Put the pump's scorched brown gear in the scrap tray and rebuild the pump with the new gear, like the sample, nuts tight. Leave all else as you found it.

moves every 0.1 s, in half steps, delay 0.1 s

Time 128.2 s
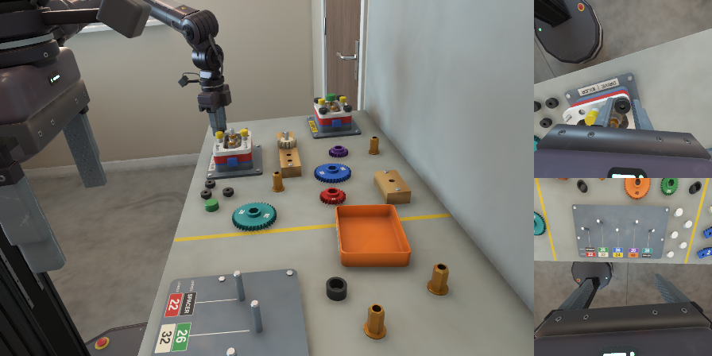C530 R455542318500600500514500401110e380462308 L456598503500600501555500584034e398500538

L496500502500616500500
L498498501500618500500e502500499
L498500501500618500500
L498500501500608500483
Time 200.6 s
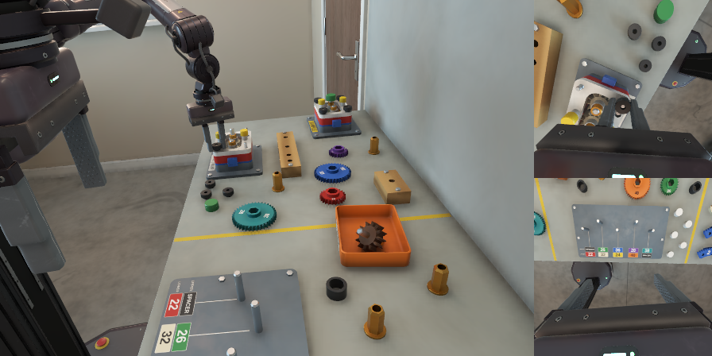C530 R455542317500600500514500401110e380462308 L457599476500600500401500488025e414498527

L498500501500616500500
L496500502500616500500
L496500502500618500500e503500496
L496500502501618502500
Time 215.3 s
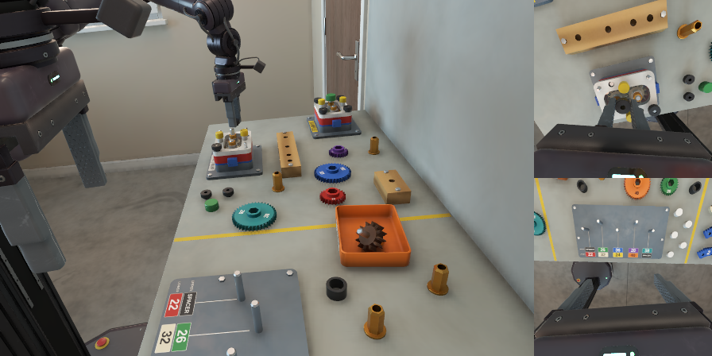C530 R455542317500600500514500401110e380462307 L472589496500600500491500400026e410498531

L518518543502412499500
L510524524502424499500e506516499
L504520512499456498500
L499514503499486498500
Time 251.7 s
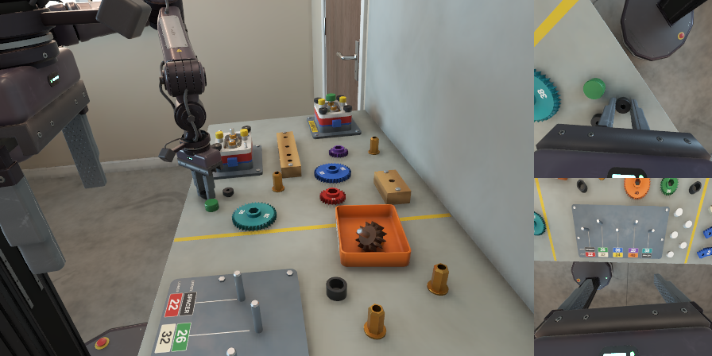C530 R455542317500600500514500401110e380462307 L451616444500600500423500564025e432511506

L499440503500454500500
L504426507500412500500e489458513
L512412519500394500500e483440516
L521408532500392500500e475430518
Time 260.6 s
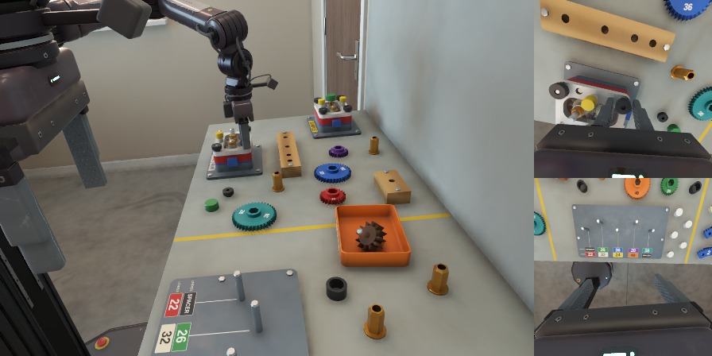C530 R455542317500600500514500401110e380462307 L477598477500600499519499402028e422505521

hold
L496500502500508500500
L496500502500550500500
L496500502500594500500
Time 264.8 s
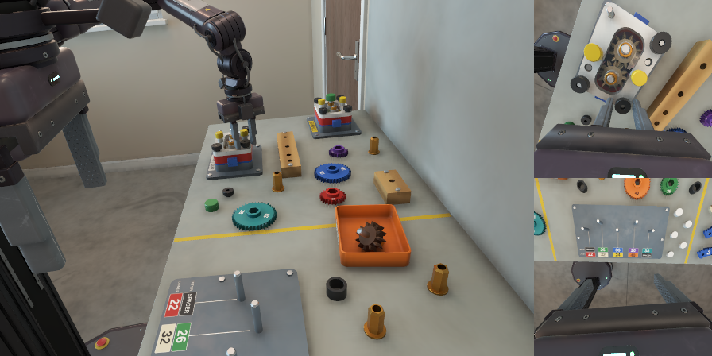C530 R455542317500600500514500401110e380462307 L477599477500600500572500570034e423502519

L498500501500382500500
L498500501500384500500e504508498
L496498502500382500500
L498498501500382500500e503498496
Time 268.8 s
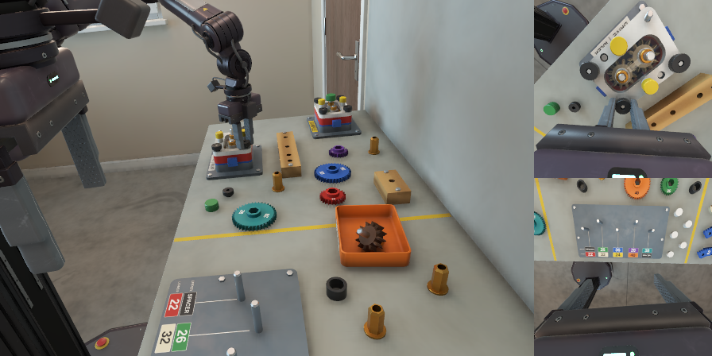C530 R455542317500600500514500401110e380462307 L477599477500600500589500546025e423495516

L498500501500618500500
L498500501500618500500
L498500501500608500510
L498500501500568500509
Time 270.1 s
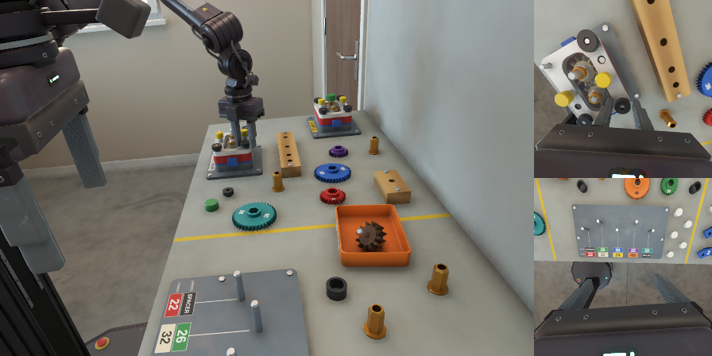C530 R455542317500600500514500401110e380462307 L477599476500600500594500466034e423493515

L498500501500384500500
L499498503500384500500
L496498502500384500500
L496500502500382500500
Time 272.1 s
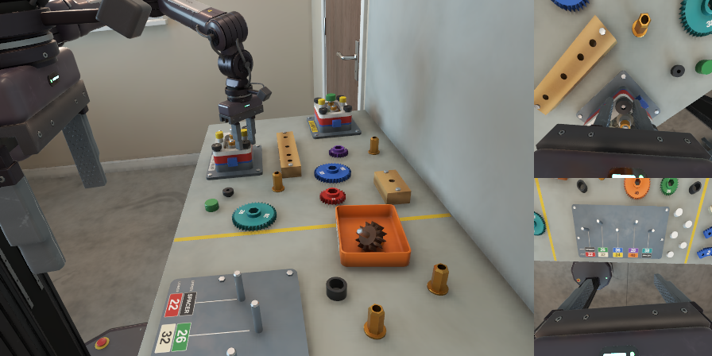C530 R455542317500600500514500401110e380462307 L477599477500600500445500416034e423504520

L498500501500382500500e503498496
L498500501500392500483
L497498499500434500500
L496498502500476500500
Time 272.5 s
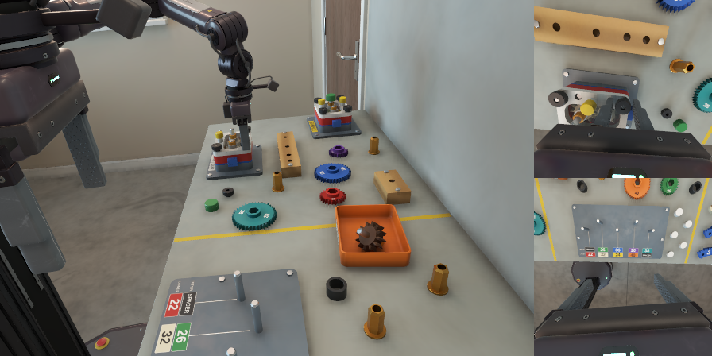C530 R455542317500600500514500401110e380462307 L477599476500600500516500401030e423505520

hold
hold
hold
L498498501500508500500
L498498501500550500500e503488494
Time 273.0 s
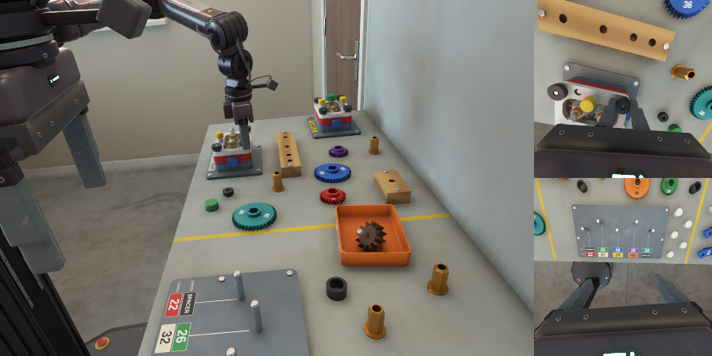C530 R455542317500600500514500401110e380462307 L477599476500600500515500401025e422505520

L498498501499596498500
L498498501499614498500e503474489
L496498502500616500500
L497498504500618500500
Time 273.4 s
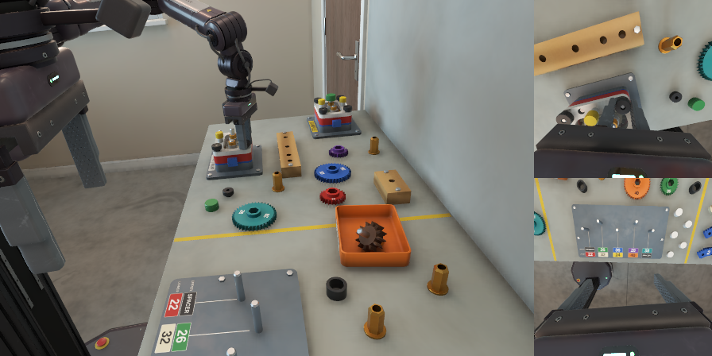C530 R455542317500600500514500401110e380462307 L477599476500600500449500414025e423500518

L497498504500618500500e504476486
L497498504500616500500
L497498504500616500500e502490492
L499498503500618500500e503502496
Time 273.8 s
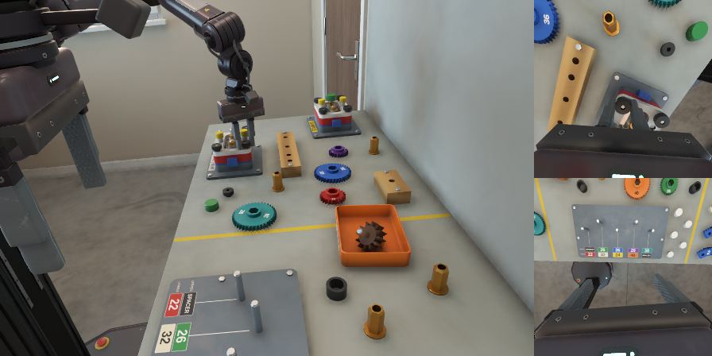C530 R455542317500600500514500401110e380462307 L477599476500600500401500487025e423496517

L499498503500618500500
L499498503500618500500e504504498
L499498503500618500500
L499498503500618500500e503502496
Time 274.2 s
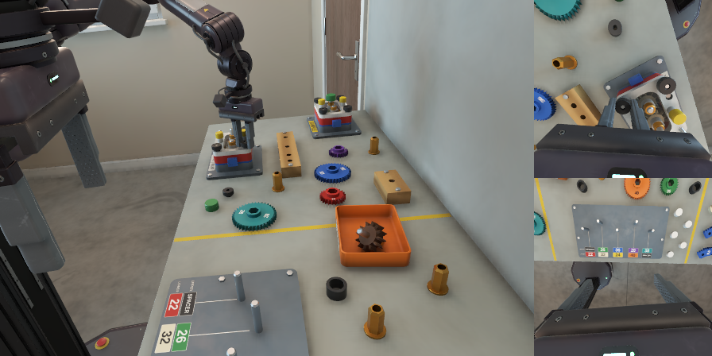C530 R455542317500600500514500401110e380462307 L477599476500600500428500570025e423496517

L499498503500616500500
L499498503500616500500e504504495
L499498503500618500500e504504498
L499498503500618500500e504502495
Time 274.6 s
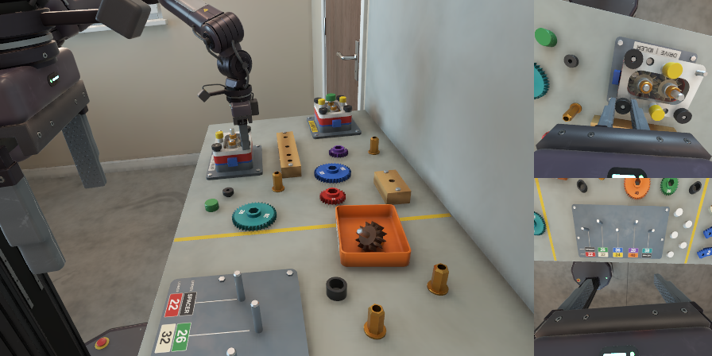C530 R455542317500600500514500401110e380462307 L477599476500600500509500600025e423496517

L499498503500618500500e505500493
L499498503500618500500e504502495
L499498503500618500500e504506498
L499498503500618500500
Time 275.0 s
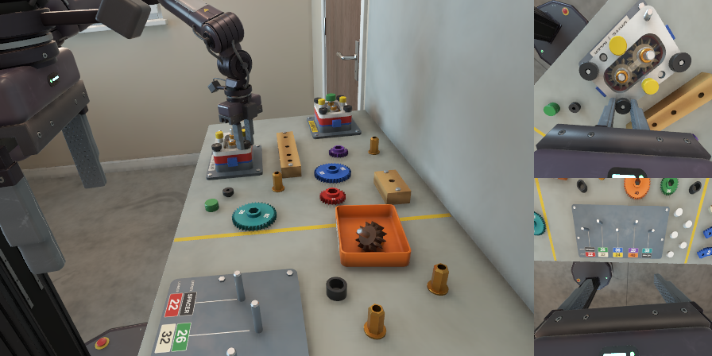C530 R455542317500600500514500401110e380462307 L477599477500600500584500554025e423496517

L498500501500616500500e503502496
L498500501500618500500
L498500501500610500510
L498498501500568500509
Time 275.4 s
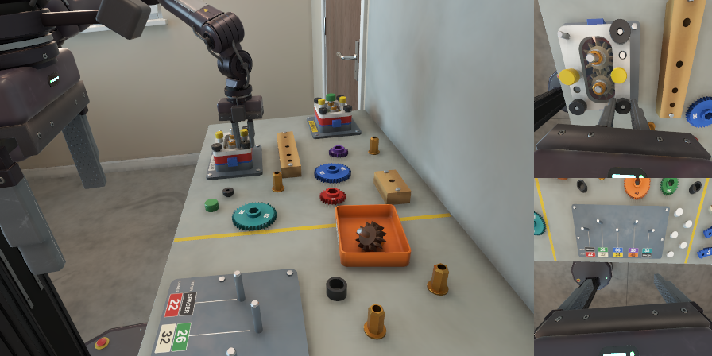C530 R455542317500600500514500401110e380462307 L477599477500600500595500469025e423494516

L498498501500524500500
hold
hold
hold
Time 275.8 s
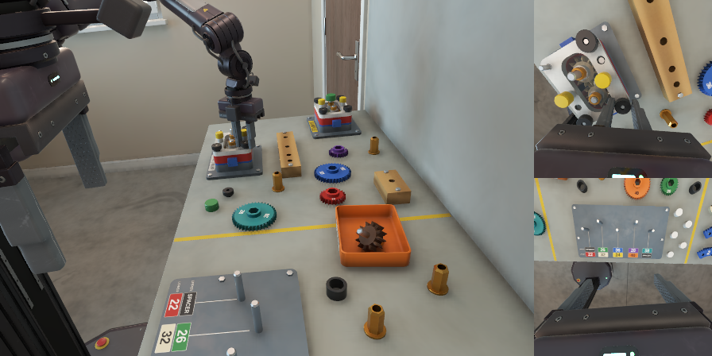C530 R455542317500600500514500401110e380462307 L477599476500600500587500451034e423493515

L496500502
hold
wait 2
L498498501500450500500
L498498501500400500500
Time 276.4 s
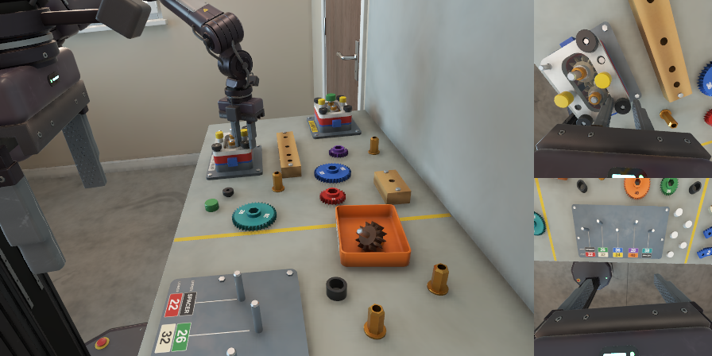C530 R455542317500600500514500401110e380462307 L477599476500600500597500475034e423495516

L499500503500384500500
L497500504500382500500
L496500502502384499500
L496498502502384499500
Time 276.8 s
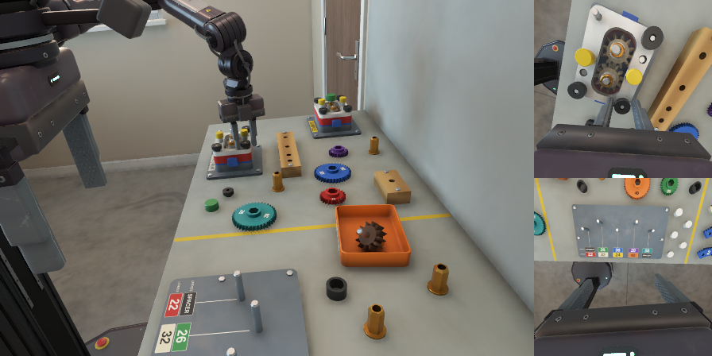C530 R455542317500600500514500401110e380462307 L477599477500600500586500551034e423501519

L498498501499382498500
L498500501499382498500e503516501
L496500502500382500500e504502495
L497498499500382500500
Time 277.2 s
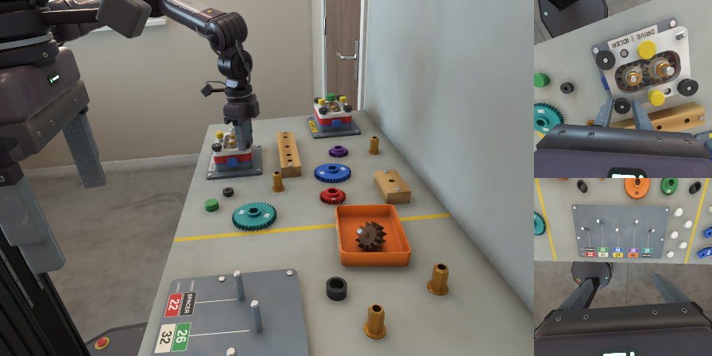C530 R455542317500600500514500401110e380462307 L477599477500600500502500600034e423504520

L497498499500384500500e503498496
L496500502500384500500
L498498501500382500500e505498493
L496500502500382500500e503498496
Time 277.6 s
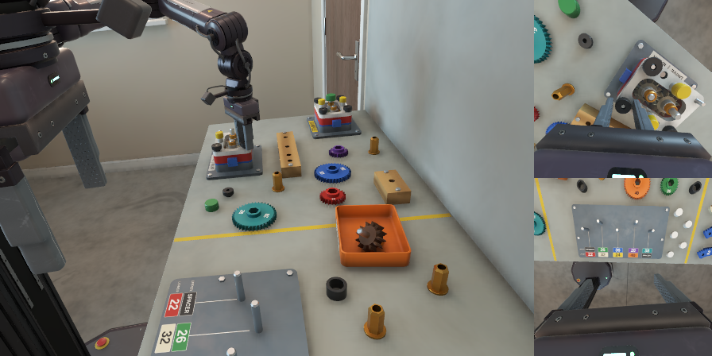C530 R455542317500600500514500401110e380462307 L477599476499600500431499572034e423504520

L499498503502382499500e503496496
L498500501500382500500e504504495
L498498501500384500500e503498496
L496498502500382500500e500500500
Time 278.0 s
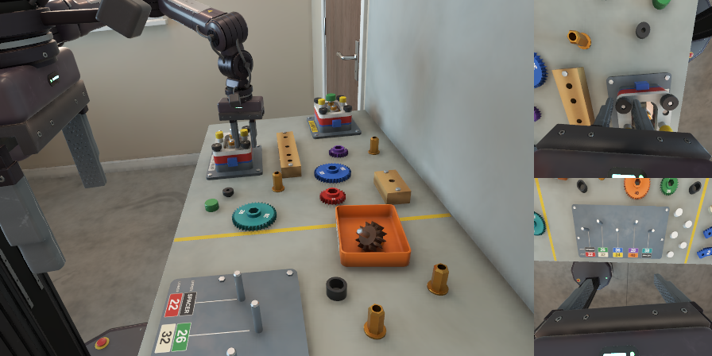C530 R455542317500600500514500401110e380462307 L477599477499600500402499480034e423504520

L498498501500382500500e502504499
L496500502500384500500e502504499
L498500501500384500500e502504499
L498500501500382500500e503500496
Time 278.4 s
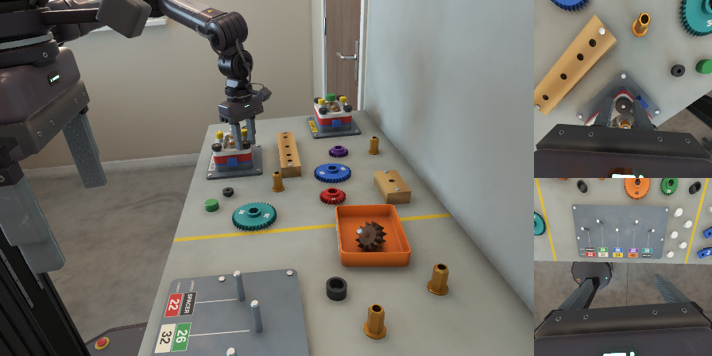C530 R455542317500600500514500401110e380462307 L477599477500600500445500417034e423505520

L498498501500382500500
L497498499500390500476e501512502
L496500502500432500500
hold
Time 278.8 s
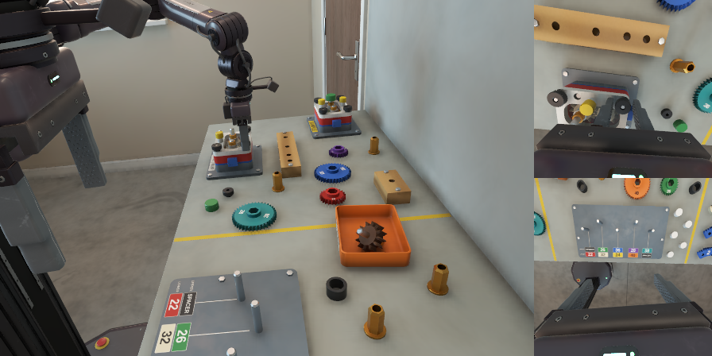C530 R455542317500600500514500401110e380462307 L477599476500600500516500401034e422506520

hold
L496498502500500500500
hold
L496498502500508500500
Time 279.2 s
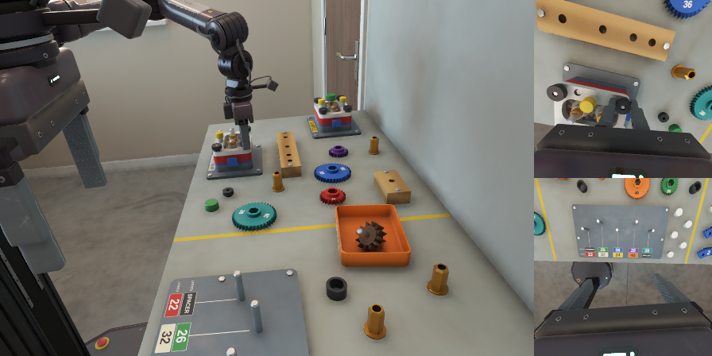C530 R455542317500600500514500401110e380462307 L477599476500600500517500401025e422506521

L496498502500550500500
L496498502500594500500
L496498502500614500500e505478488
L496498502500618500500
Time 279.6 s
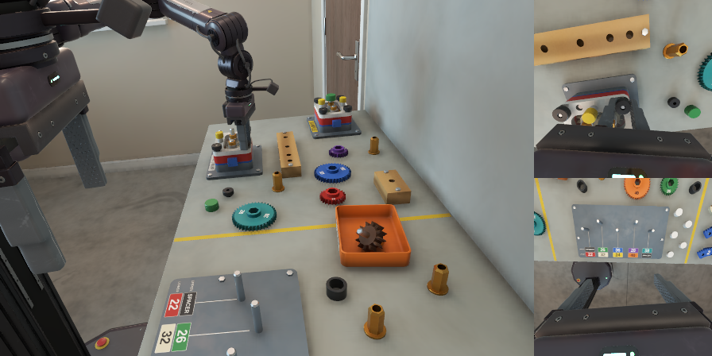C530 R455542317500600500514500401110e380462307 L477599476500600500458500409025e423503520

L496498502500618500500
L497498504500616500500e504472486
L497498504500616500500
L497498504500618500500
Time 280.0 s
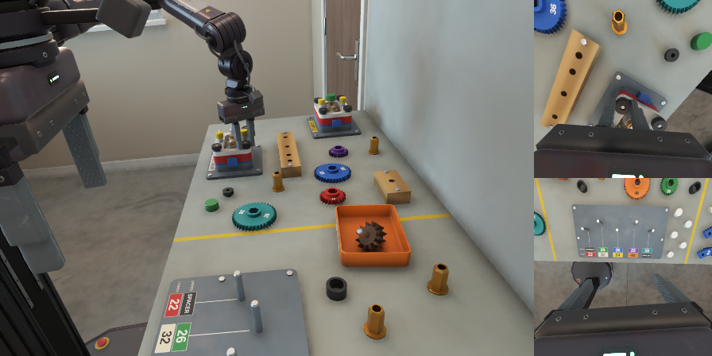C530 R455542317500600500514500401110e380462307 L477599476500600500401500487025e423498517

L497498504500618500500e504492491
L497498504500618500500
L499498503500616500500e504502495
L499498503500618500500
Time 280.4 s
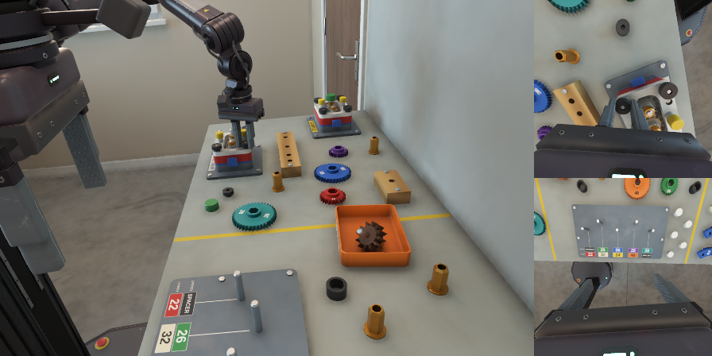C530 R455542317500600500514500401110e380462307 L477599476500600500420500561025e423496517

L499498503500618500500e504502495
L499498503500618500500e504506498
L499498503500616500500e504504495
L499498503500618500500e504504495
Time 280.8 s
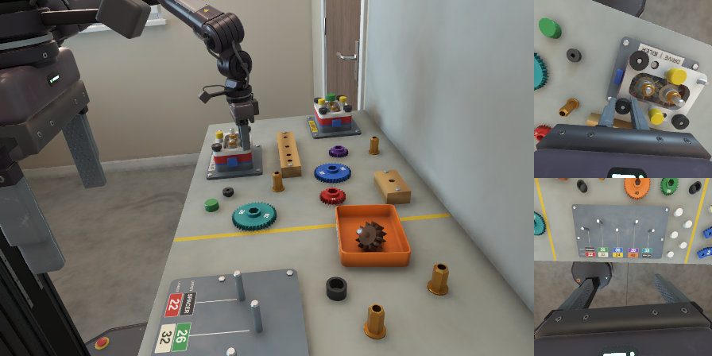C530 R455542317500600500514500401110e380462307 L476600476500600500498500600025e423496517

L499498503502618499500
L499498503502618499500e505500493
L499498503502618499500
L499498503502616499500e504504495
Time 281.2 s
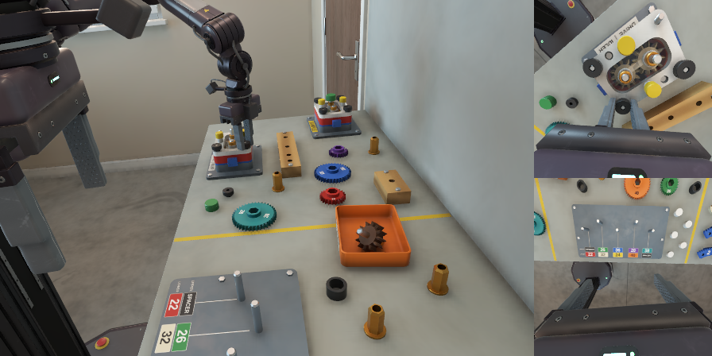C530 R455542317500600500514500401110e380462307 L477600477500600500584500555025e423495516

L501498502502618499500e504508498
L498498501500618500500e504506498
L498498501499620498500
L498500501499614498500
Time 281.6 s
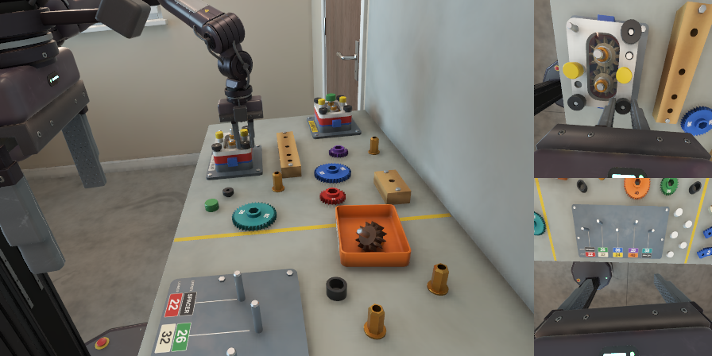C530 R455542317500600500514500401110e380462307 L477600477500600500598500482026e423496517

L498500501500574500500
L498498501500528500500
hold
hold
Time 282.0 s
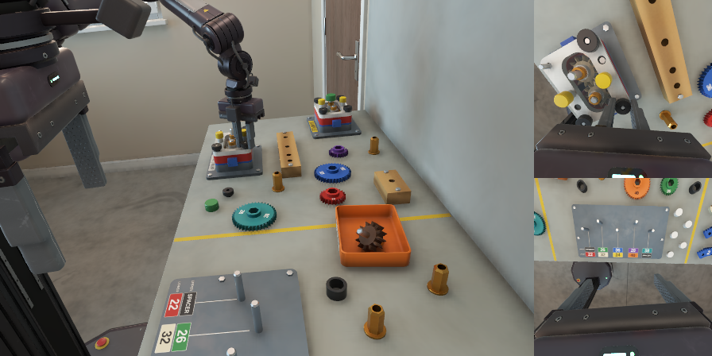C530 R455542317500600500514500401110e380462307 L477600477500600500588500452025e423494516

L498498501500504500511
hold
hold
hold
hold
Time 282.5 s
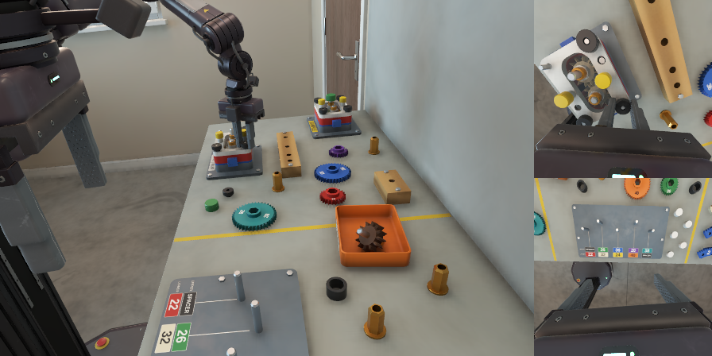C530 R455542317500600500514500401110e380462307 L477600477500600500587500451035e423494515

L496500502500500500500
L496496502
L496480502
L498462501500494500500
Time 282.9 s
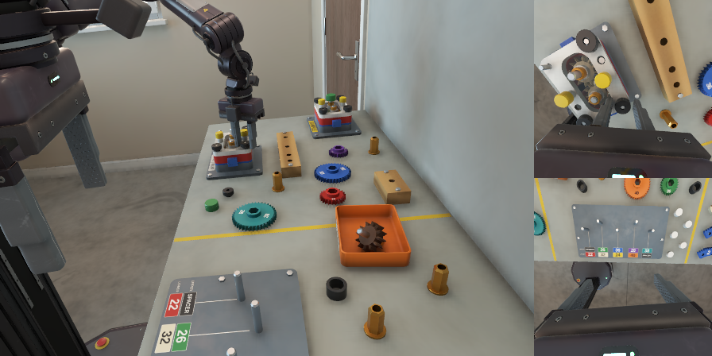C530 R455542317500600500514500401110e380462307 L477597477500600500588500452036e423493516

L495458496500458500500
L491462487500418500500
L485472467500400500500e504504495
L478482446500396500503e513508486
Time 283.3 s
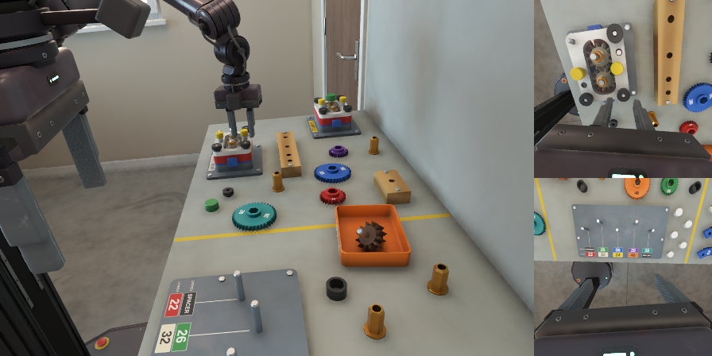C530 R455542318500600500514500401110e380462307 L475590473500600500600500501036e422492516

L472492431500394500500e521516480
L469500424500392500500
L469508424500390500500
L472518429500390500500e530526466
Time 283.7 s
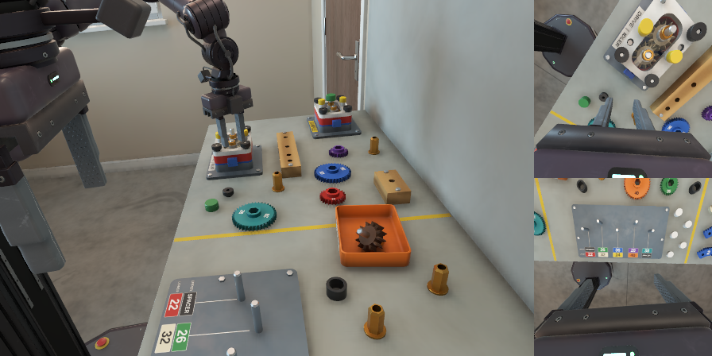C530 R455542317500600500514500401110e380462307 L470590456500600501568500574039e427497512

L476534442500390500500e526516464
L479550457500392500500e523524467
L486554473500394500500e520530474
L493550486499394498500e513534486
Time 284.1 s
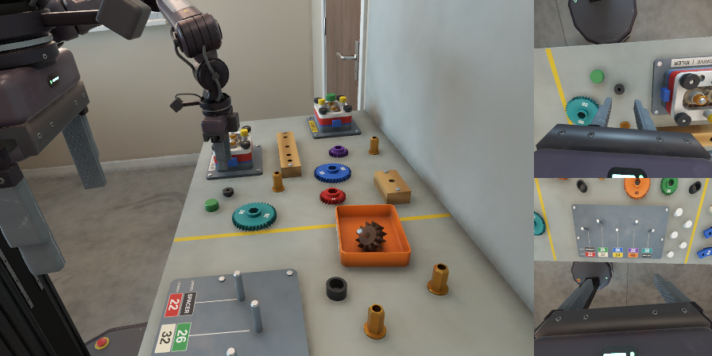C530 R455542317500600500514500401110e380462307 L466601445499600501482499598039e432502505

L495542496499396498500e508538494
L496534500500404500500
L496516502500442500500
L499504503499480498500
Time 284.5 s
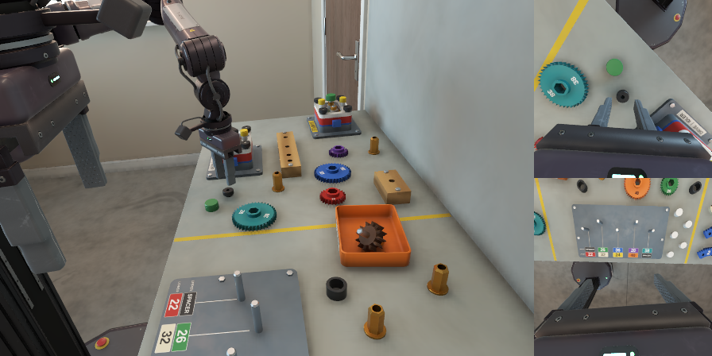C530 R455542318500600500514500401110e380462307 L465607445499600500433499574039e433509504

hold
hold
hold
L498518501
L498536501
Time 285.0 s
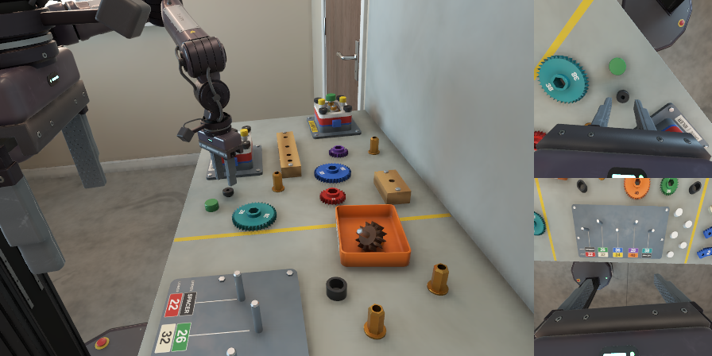C530 R455542317500600500514500401110e380462307 L466607445500600500432500573039e433510504

L498538501
L498528501
L496520502
L496514502
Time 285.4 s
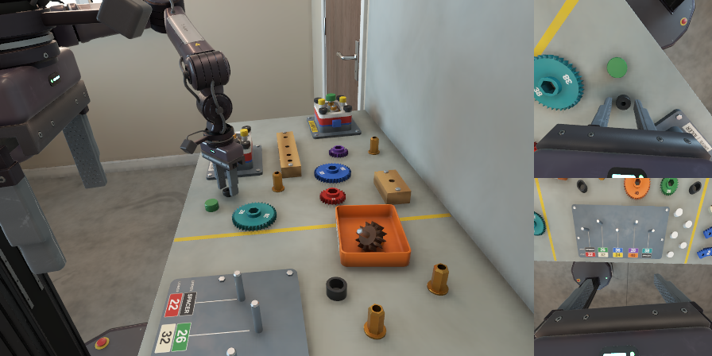C530 R455542317500600500514500401110e380462307 L465615445500600500432500573039e434514503

hold
hold
L498498501500500500478
hold
hold
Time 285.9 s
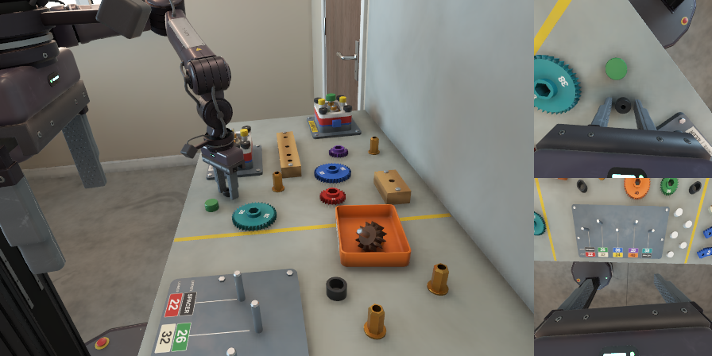C530 R455542317500600500514500401110e380462307 L465616445500600500432500574039e434515503

hold
hold
hold
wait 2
L499482503
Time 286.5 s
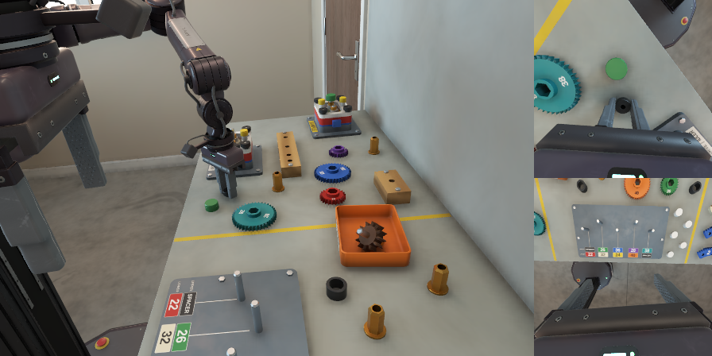C530 R455542317500600500514500401110e380462307 L465616445500600500432500574026e434514503

L497462504500492500500
L496438505500456500500e494470510
L496418509500418500500e491442509
L494406528500400500500e480416517
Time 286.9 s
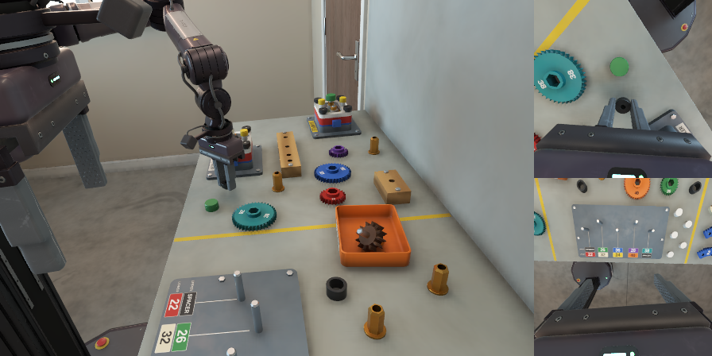C530 R455542317500600500514500401110e380462307 L465606445500600500417500556026e432507506

L490406550500394500500e466424534
L486432580498392501500e450446556
L483462604498392501500e443478571
L482486616501392502500e439494573
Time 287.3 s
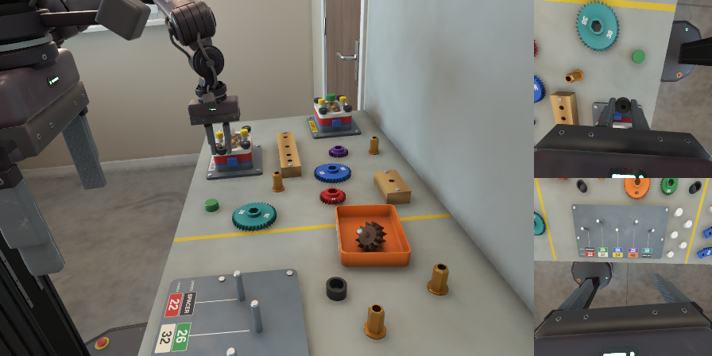C530 R455542317500600500514500401110e380462307 L463589459500600500402500478026e421494518

L481498619501390502500e435498566
L482500616500392500500e432508563
L480498612500392500500e432520559
L481500605500392500500e438524549
